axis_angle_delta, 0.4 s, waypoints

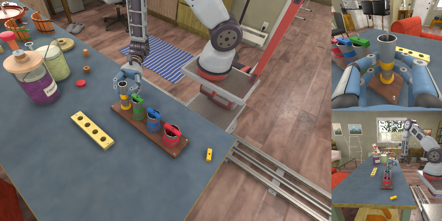R 715 -177 91, 83 47 -30, 50 -87 2, 24, tips 19 -19 146, 18 21 147, -18 20 146, -18 -20 146. Camera 1034 262 623, -52 -37 -77, -64 77 6

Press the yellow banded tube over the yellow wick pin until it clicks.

position: 0.0 0.0 -1.0; gripper: 1.0; thumb: 0.0 2.7 -1.3; index: 0.0 -3.9 -2.1; middle: 0.0 -3.7 -2.0; ring: 0.0 3.6 -2.0
